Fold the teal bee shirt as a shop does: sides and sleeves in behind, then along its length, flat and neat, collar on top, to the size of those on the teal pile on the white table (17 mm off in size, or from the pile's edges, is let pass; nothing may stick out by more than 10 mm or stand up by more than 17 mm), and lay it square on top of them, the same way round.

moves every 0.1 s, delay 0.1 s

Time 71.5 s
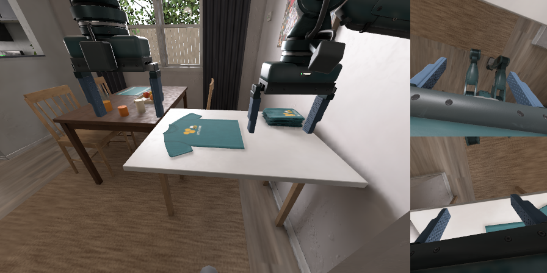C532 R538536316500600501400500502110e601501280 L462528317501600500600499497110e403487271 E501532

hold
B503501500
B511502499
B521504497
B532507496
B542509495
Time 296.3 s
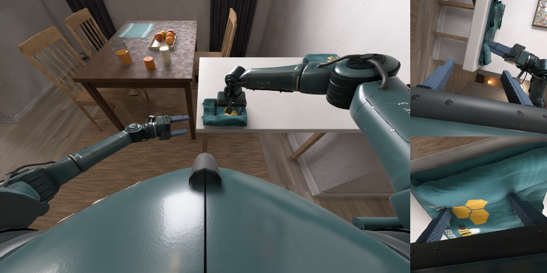C554 R525622374500598521400500501108e574541313 L480622356591519537520402500085e395586273 E500554

L503499485498495493500e501516476
L505498482498493491491e506522468
L508499481498492489500e511524465
L511498484500492489496e516524467
L514499487504491492500e523525467
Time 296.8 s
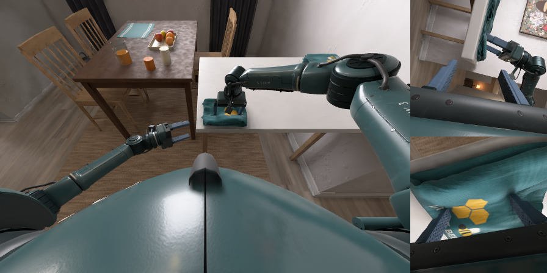C554 R525622374500598521400500501108e574541313 L482621347588506547505400504072e399597257 E500554

L517498490508491496497e528525469
L521498492510491499500e533523473
L524499495511491499497e537520477
L527498496511491499500e543518479
L528499497511491499500e547516480
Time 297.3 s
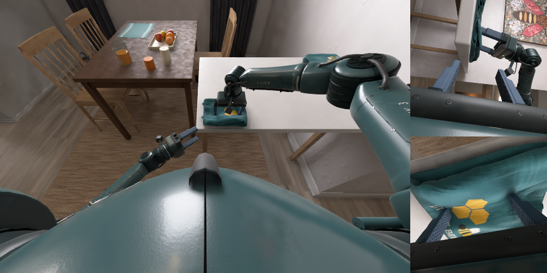C554 R525622374500598521400500501108e574541313 L492621342580493560499400490065e413607245 E500554

L528499500510492499500
L525500502509494499500
L516500502505496499500e523503498
L505500501502498500497e501500503
L501500500501500500495e492499505
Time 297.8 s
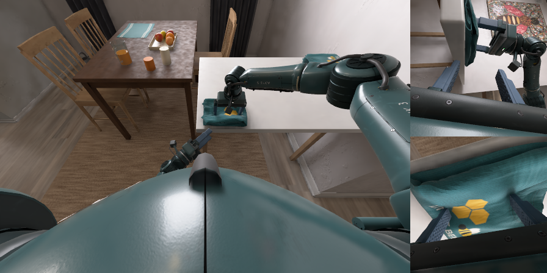C554 R525622374500598521400500501108e574541313 L505620342571481568500404474065e434612239 E500554

L508500503502499499500e510501503
L517500507505497499500e532502501
L515500506504497499500e526501501
L506500502e505500503
Le492500504
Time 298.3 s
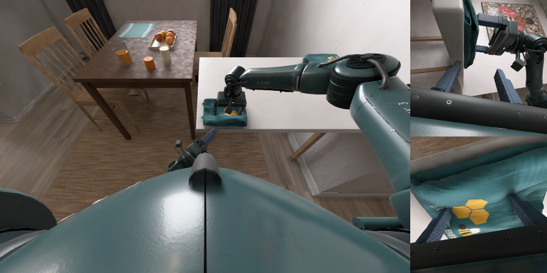C554 R525622374500598521400500501108e574541313 L510620344568477569500405468060e441613241 E500554

L503501501501499500500
L508501504502498500500e507500506
L508500504502498500500e507500506
L504499502
hold
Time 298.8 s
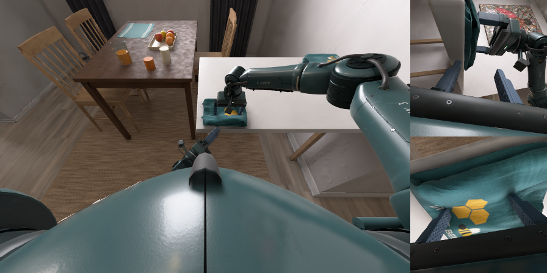C554 R525622374500598521400500501108e574541313 L513620345567475570500406466060e443613243 E500554

hold
L500501500
R500501497
R500501493
R500501488
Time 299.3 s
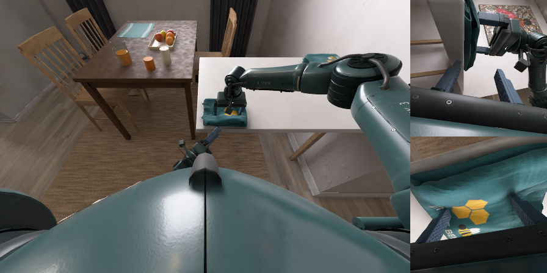C554 R525622373500598521400500501108e575540313 L513620345567475570500406466060e443613243 E500554

R500501484
R500502483
R500502484
R500501486
R500501490
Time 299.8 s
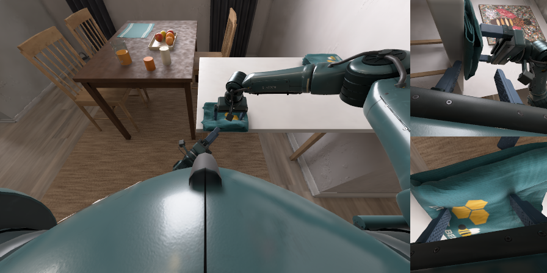C554 R525622365500598521400500501108e579539312 L513620345567475570500406466060e443613243 E500554

R500501495
hold
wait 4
R500502497
R500502493
R500501490
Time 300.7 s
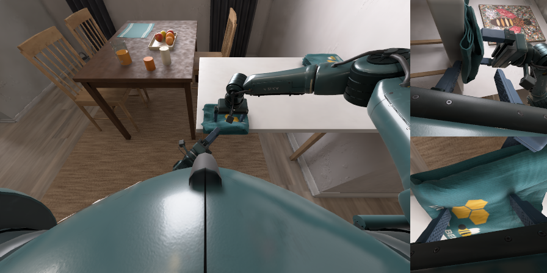C554 R525622363500598521400500501108e581538311 L513620345567475570500406466060e443613243 E500554

R500501489 L500500500500500500496
R501501492 L500500500497500500500
R501502496 L500500501493500500493
L500501501490500500500e495500497
L501500502488500500494
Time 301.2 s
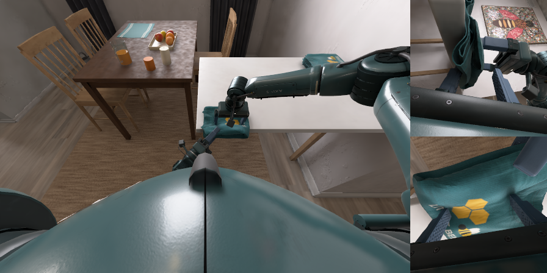C554 R525622359500598521400500501108e583537311 L513620346567480572500404473052e441613242 E500554

L500500504487500500500e489500503
L500500505487500500496e486499507
L500501505488500500500e483498512
L501501505489500500500e482497515
L501501505491500500500e484496515
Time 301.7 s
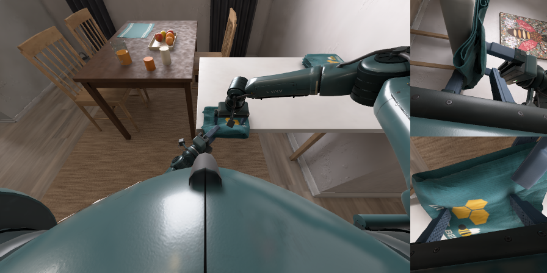C554 R525622359500598521400500501108e583537311 L513621348567497574500400496042e433612246 E500554

L500500503494500499500e487496513
hold
L500501500499500500497
hold
hold
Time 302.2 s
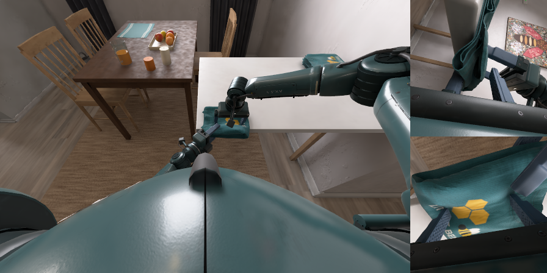C554 R525622359500598521400500501108e583537311 L513621349567503574500400504039e429611250 E500554

hold
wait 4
R500493500500500500497
R501484500500500500493
R503474501500499500500
R504469500500499501494
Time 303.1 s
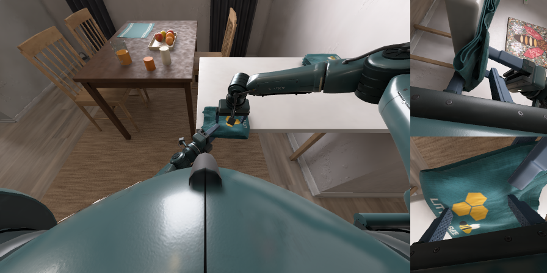C554 R526618359500598521400500501101e584535310 L513621349567503574500400504039e429611250 E500554

R505472500503501505500
R506477499506502509495
R507480498507502512500
R507481497508502513494
R508483495508503513500
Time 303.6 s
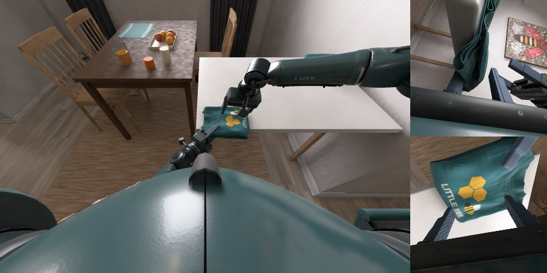C554 R529604358486594530401485502086e595529304 L513621349567503574500400504039e429611250 E500554

R508485493508503513495
R509486492508502513500
R509487491508502512494
R510489489508503513500e528504471
R510490488508503513494
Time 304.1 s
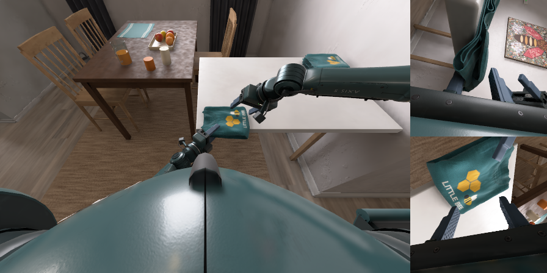C554 R535595353465581547409459502073e615531288 L513621349567503574500400504039e429611250 E500554

R511491487508502513500
R511493486509502513496
R511496486508503512500
R510497487507502511500
R508498490505501508500
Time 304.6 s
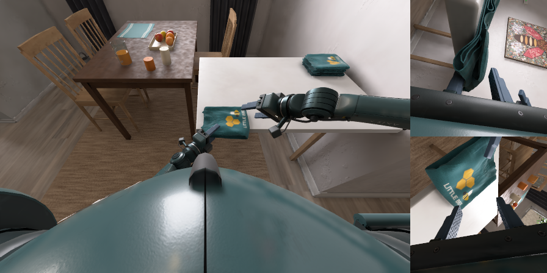C554 R541591346450563560421439498063e627537270 L513621349567503574500400504039e429611250 E500554

R506500492503501506500
R503500496502501503500
R501500499501500501497
hold
hold
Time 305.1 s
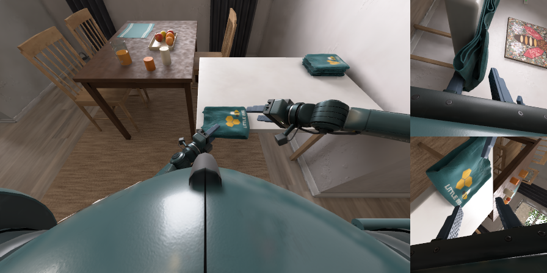C554 R542591344447558562424435497060e629539265 L513621349567503574500400504039e429611250 E500554

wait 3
R499501499499500501500
R497502499498501503500
R494503498498501505500
R491504497497501507500
R490506496495501509500
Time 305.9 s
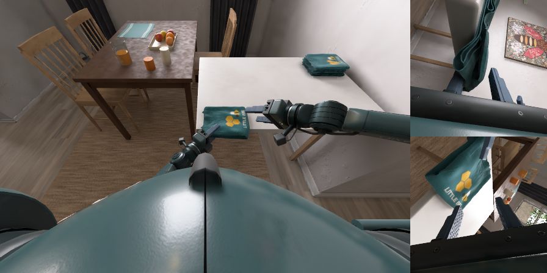C554 R541592343445557561427432499060e629539266 L513621349567503574500400504039e429611250 E500554

R488506495494501511500e499510501
R487506494493502513500e498515500
R486507493492503515500e499515499
R485507493491503516500e498514500
R485507492489503517500e498515499
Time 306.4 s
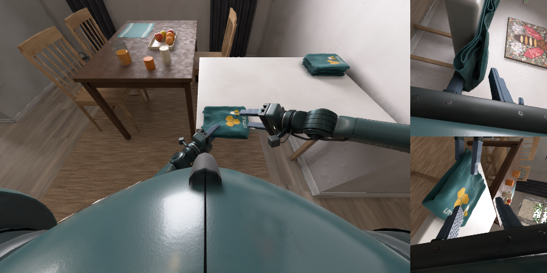C554 R534595340435551557444418510060e628545266 L513621349567503574500400504039e429611250 E500554

R485507492488504519500
R487507492488505520500
R489507491488506521500
R490506491487506522500
R492506492486506522500
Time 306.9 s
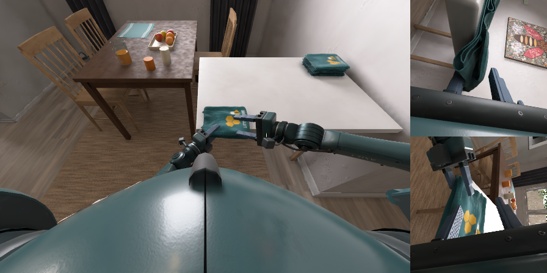C554 R527599336423537553478408533060e626555264 L513621349567503574500400504039e429611250 E500554

R495506493486507522500
R499506493486507522500e497520486
R502506494486507521500
R504506494487508520500
R507506494487509520500e497517480
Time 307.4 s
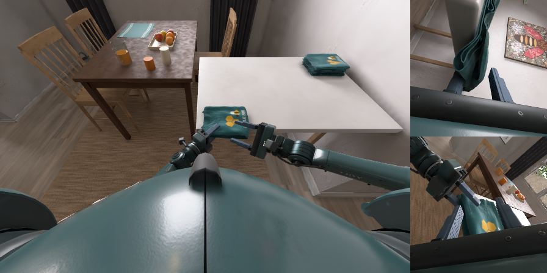C554 R525602332419518555521420556060e625565258 L513621349567503574500400504039e429611250 E500554

R510507494488508519500e497516479
R512507494489507518500e497513480
R513508494490508516500e497511481
R513507494491508515500e498509481
R514507495492507513500e498507483
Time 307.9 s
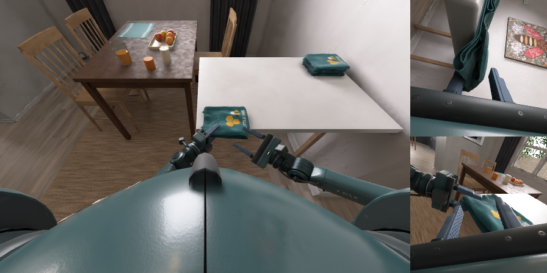C554 R532607328425502566556450566060e623574245 L513621349567503574500400504039e429611250 E500554

R514507495493506511500e498505484
R512506495494505510500e498504486
R510505496495505508500e498504488
R509504497497504506500e499503491
R507503497498503505500e500501493
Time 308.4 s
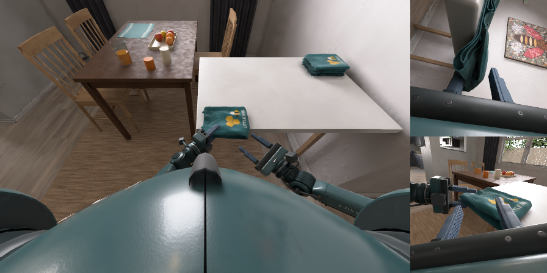C554 R538610326432497573571470564060e623576238 L513621349567503574500400504039e429611250 E500554

R504502498e500501496
R501501499499500501500e500500498
R500500500
hold
hold
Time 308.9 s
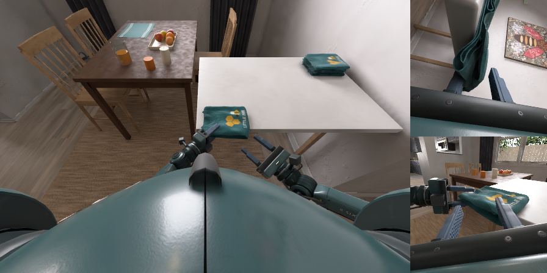C554 R540610325434496575573474563060e622576237 L513621349567503574500400504039e429611250 E500554

hold
R500501500499502503500
R500501500499503506500
R500502500498503509500
R500503500496504512500
R500503500496506514500
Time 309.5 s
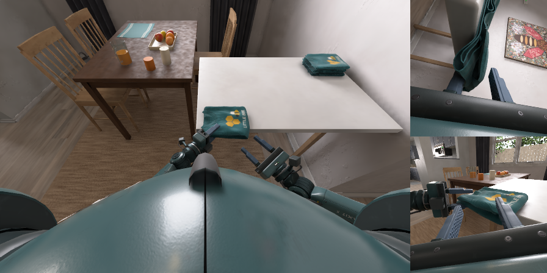C554 R540611325437491577578484561060e620579236 L513621349567503574500400504039e429611250 E500554

R501504500496506515500
R500504500495506516500
R500504501495506516503
R500503501496506516500
R500503501496506516500
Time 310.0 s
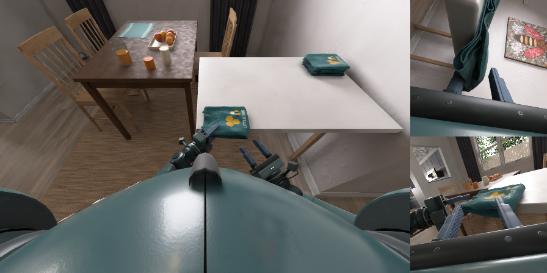C554 R540613325449482584584510553061e615586233 L513621349567503574500400504039e429611250 E500554

R500504501495506516500
R500504501495506516500
R500504501496506516500
R500504501496506515500
R500503501495506515500
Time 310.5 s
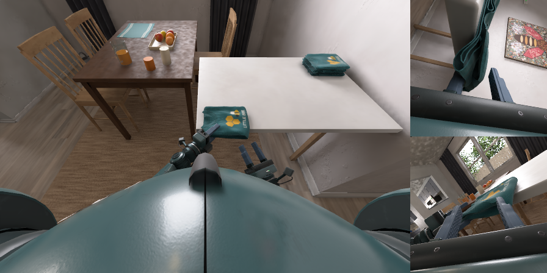C554 R540615326466476591582540542063e608593230 L513621349567503574500400504039e429611250 E500554

R500503501495506515500
R499503502495506516500
R500503502496507516500
R500503502496507516500
R500504502495506516500
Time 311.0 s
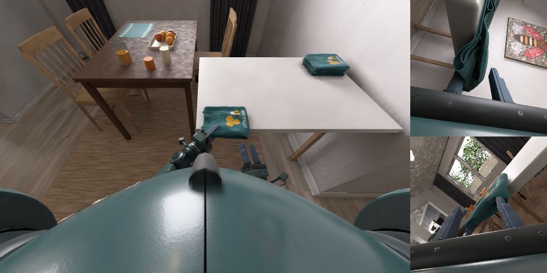C554 R540617327486477596568568527063e598600226 L513621349567503574500400504039e429611250 E500554

R500504503495506515500
R500503503495506516500
R500503503496506516500
R500503503496506516503
R500504503495506515500
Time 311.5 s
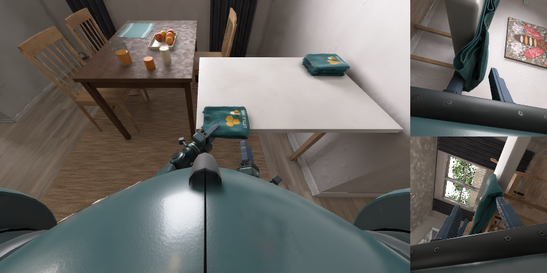C554 R540619328503483599546588514063e589604224 L513621349567503574500400504039e429611250 E500554

R500504504495506516500
R499503504496506516500
R499503504496506516500
R500503504495506515500
R500503505495506515500
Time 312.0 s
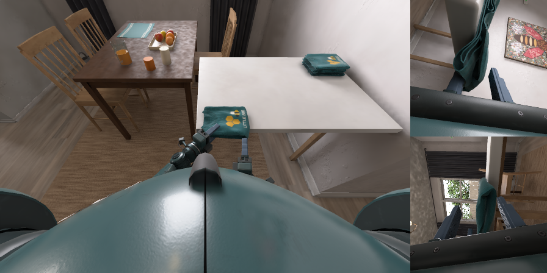C554 R540621330517495598519598502066e580607222 L513621349567503574500400504039e429611250 E500554

R500504507496507513500e486505506
R500503511498508510500e487506513
R500503521499508505500e478508517
R501502529499508501500
R504501530500505500500
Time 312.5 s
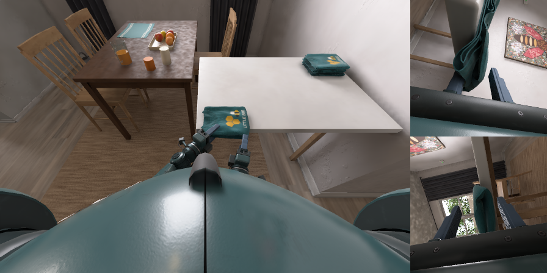C554 R541623338531504595500600496066e570611229 L513621349567503574500400504039e429611250 E500554

R507500526500502500500
R507500519
R506500513
R503500506
R501500502
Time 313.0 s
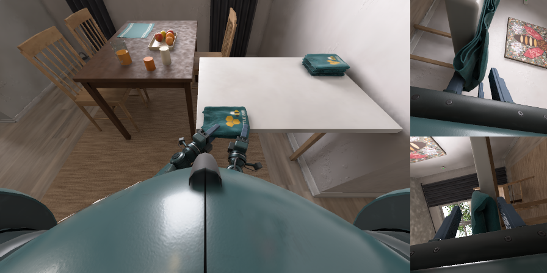C554 R544623349534504594500600496066e569612236 L513621349567503574500400504039e429611250 E500554

hold
hold
R500500500500500500494
hold
hold
hold
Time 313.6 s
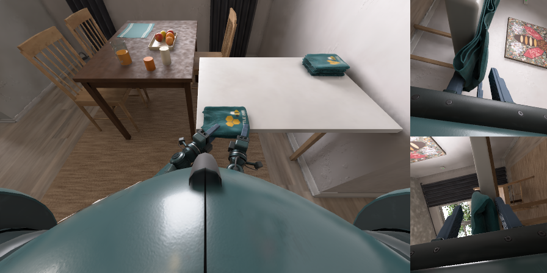C554 R544623349534504594500600496060e569612236 L513621349567503574500400504039e429611250 E500554

R500501500500500500494
hold
R500500500500500500497
hold
R500500500500500500494
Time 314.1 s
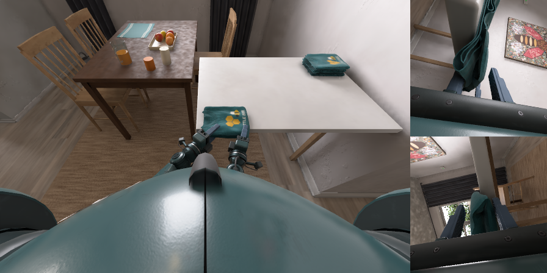C554 R544623349534504594500600496051e569612236 L513621349567503574500400504039e429611250 E500554

hold
hold
hold
R499500500500500500494
hold
R500500501500500500496
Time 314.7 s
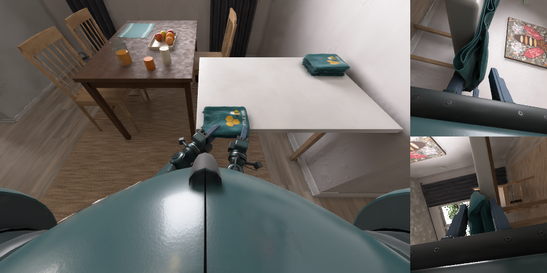C554 R544623349534504594500600496039e568612236 L513621349567503574500400504039e429611250 E500554

hold
R500500500
hold
R500500500500500500494
R500501500
R500501500500500500497
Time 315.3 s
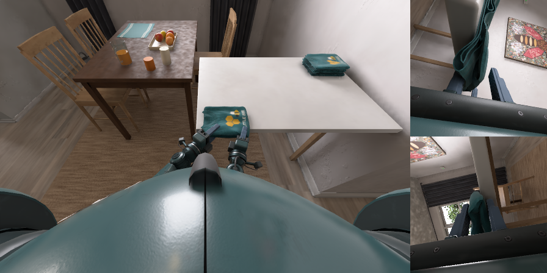C554 R544623349534504594500600496029e568612237 L513621349567503574500400504039e429611250 E500554

hold
hold
hold
R500500500500500500494
hold
hold
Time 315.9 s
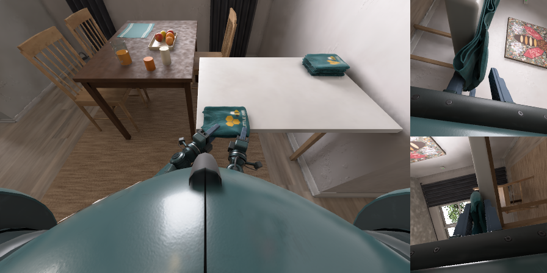C554 R544623349534504594500600496020e568612237 L513621349567503574500400504039e429611250 E500554

hold
R500500500500500500494
hold
R500500500500500500497
hold
hold
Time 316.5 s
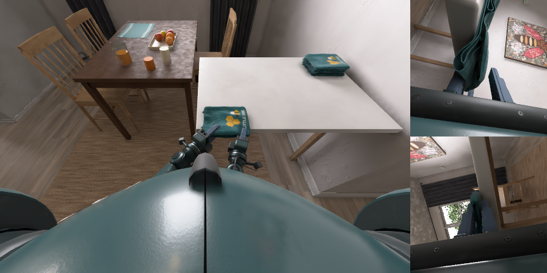C554 R544623349534504594500600496012e568612237 L513621349567503574500400504039e429611250 E500554

hold
R500500501500500500496
hold
R500500500500500500497
hold
hold
